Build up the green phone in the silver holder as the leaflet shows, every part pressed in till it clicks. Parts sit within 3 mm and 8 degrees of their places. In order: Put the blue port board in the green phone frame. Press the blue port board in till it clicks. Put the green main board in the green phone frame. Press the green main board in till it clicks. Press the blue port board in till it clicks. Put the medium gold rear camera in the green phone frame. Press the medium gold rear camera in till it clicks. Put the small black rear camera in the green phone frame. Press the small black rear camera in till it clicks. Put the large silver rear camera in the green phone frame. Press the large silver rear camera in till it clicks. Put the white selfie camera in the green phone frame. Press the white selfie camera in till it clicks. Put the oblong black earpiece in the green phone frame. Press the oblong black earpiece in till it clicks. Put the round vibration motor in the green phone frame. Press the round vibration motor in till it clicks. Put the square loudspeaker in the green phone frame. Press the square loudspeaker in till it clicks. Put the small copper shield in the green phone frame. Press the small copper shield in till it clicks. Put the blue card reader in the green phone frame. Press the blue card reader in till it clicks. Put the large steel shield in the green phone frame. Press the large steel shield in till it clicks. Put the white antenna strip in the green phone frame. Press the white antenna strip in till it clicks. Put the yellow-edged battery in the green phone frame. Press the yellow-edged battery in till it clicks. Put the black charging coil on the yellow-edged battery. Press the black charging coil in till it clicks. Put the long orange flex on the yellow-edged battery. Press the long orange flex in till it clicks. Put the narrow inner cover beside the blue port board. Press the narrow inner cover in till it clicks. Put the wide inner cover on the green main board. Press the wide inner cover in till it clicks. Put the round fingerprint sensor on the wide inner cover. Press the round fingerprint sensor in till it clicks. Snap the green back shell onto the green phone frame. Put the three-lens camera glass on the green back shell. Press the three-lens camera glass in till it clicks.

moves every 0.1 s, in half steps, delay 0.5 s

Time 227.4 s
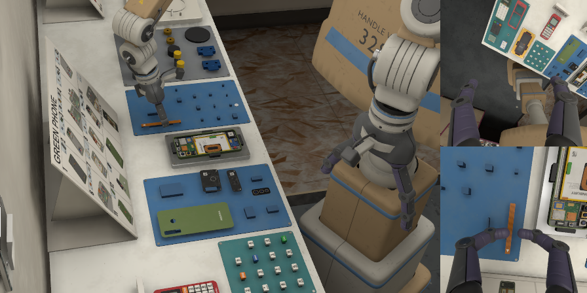C544 R481767551524597507528500404012t500486630i500514630e494657566 L567669404500600500430500572126t500575646i500426647e621595397

hold
R502506500
R502514500
R504516501
R504512499
R502506498
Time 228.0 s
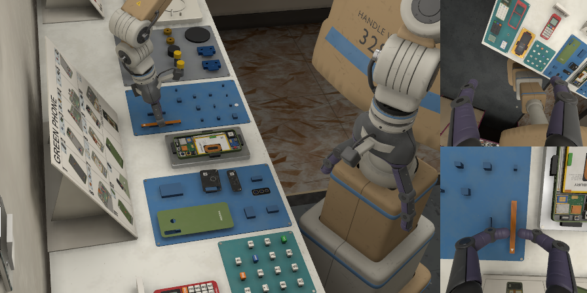C544 R480768552525597506523500403012t500486630i500514630e494658565 L568669404500600500430500572126t500575646i500426647e621595397

R502502500
hold
hold
Rt500506500i500495500
hold
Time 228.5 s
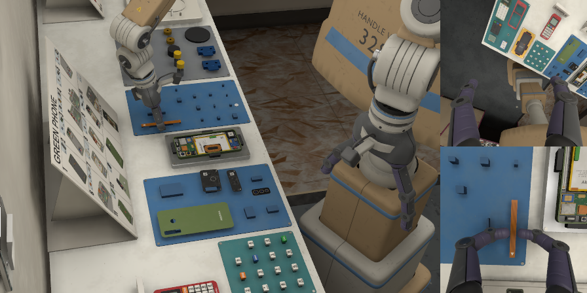C544 R480771552525597506524500403012t500486630i500514630e494660563 L567669404500600500430500572126t500575646i500426647e621595397

Ri500495500
Rt500501500i500498500
Rt500501499i500497498
Rt500502497i500494496
hold
